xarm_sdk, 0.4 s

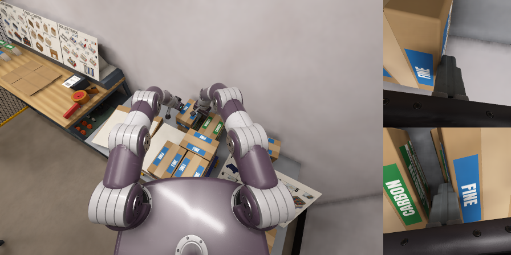R 596 -48 187, 9 14 -99, 52 84 16, 0. L 663 68 191, 39 -32 -86, 57 82 -5, 0. Base. Head 0 58. Camera 15 0 995, 53 0 -85, 0 -100 0
right.set_servo_cartesian([596.1, -48.0, 187.3, 170.6, 0.1, 147.8])
right.set_gripper_position(0)
left.set_servo_cartesian([662.8, 67.9, 190.6, -176.9, 30.1, 147.0])
left.set_gripper_position(0)
base.move(0.0, 0.0, 0.0)
head.move(0.0, 58.1)

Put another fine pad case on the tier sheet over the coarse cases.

right.set_servo_cartesian([598.4, -43.9, 205.0, 169.7, 0.2, 147.9])
left.set_servo_cartesian([660.0, 63.9, 203.1, -176.4, 29.8, 147.2])
head.move(-0.2, 58.0)
